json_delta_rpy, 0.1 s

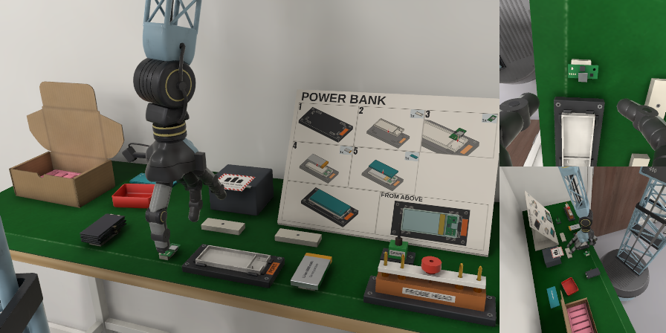R 414 -225 75, 0 1 -100, 93 -36 0, 95, tips 0 -65 176, 30 124 157, 0 53 178, -30 124 157. Camera -477 -400 540, 93 4 -37, 2 -100 -5

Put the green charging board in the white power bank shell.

{"arm": {"position": {"x": 1.4, "y": 3.4, "z": -1.6}, "grip": 0.51, "thumb": {"thumb_x": 0.0, "thumb_y": 2.6, "thumb_z": 0.6}, "middle": {"middle_x": 0.0, "middle_y": -4.4, "middle_z": -5.5}}}
